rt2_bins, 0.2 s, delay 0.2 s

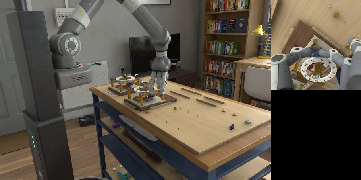R 491 -233 111, 1 0 -100, -92 -39 0, 16, tips 0 -22 159, 30 95 176, 0 17 160, -30 96 176. Base. Camera -375 -1000 461, 63 72 -30, 74 -67 -5

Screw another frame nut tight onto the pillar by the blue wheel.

0 128 127 128 130 128 196 221 128 124 129 128 128 128 128 133 129 128 128 128 128 128 128
